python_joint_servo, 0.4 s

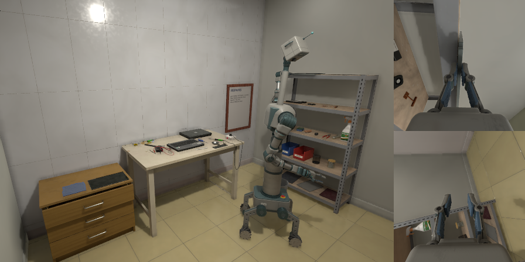R joints -19 -11 -14 87 -127 -10 23, 407 -58 616, 94 9 -32, -32 -4 -95, 36. L joints 126 85 -33 70 -140 75 79, 218 860 1499, 68 73 2, -2 -1 100, 8. Torso joints 331. Base. Camera -316 -1962 1532, -20 94 -27, 98 21 0
right.servo_j([-0.334, -0.189, -0.237, 1.510, -2.210, -0.175, 0.407])
right.gripper.move(0.036)
left.servo_j([2.198, 1.480, -0.570, 1.221, -2.436, 1.314, 1.381])
left.gripper.move(0.008)
torso.move(0.331)
base.move(0.000, 0.000, 0.000)

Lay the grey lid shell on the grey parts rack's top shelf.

left.servo_j([2.198, 1.478, -0.570, 1.218, -2.438, 1.313, 1.371])
left.gripper.move(0.022)
